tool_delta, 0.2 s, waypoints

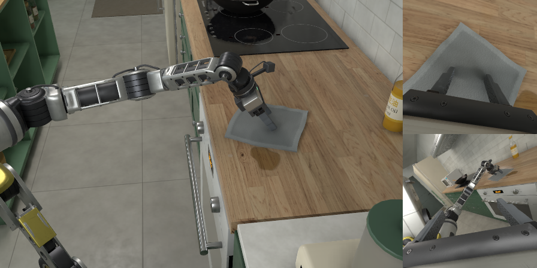R -426 463 540, 54 12 83, 76 35 -55, 110. L 185 688 968, 58 82 5, 8 0 -100, 64. Camera 1616, -1 61 79, 100 1 0

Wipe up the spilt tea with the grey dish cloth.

R500501500 L497546502493500510500
